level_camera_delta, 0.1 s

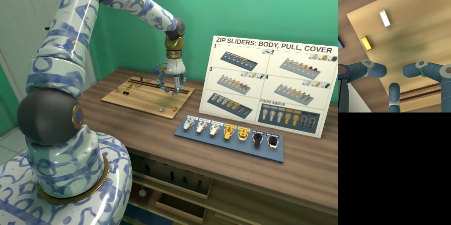R 9 444 786, -3 100 -6, -25 5 97, 28, tips 0 -22 133, 19 11 133, -19 11 132. Base. Camera 496, -1 57 82, 100 2 0

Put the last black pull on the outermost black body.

R484500549503490499501t500500500i500500500m500500500 B500500500
